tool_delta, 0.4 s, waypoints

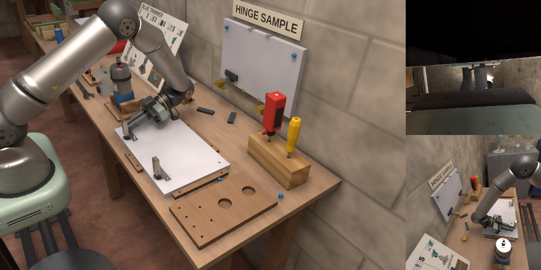R -234 580 855, -78 35 -52, 56 0 -83, 8. Camera 624, 1 58 81, 100 -1 0

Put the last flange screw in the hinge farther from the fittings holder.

R505500502500500500493
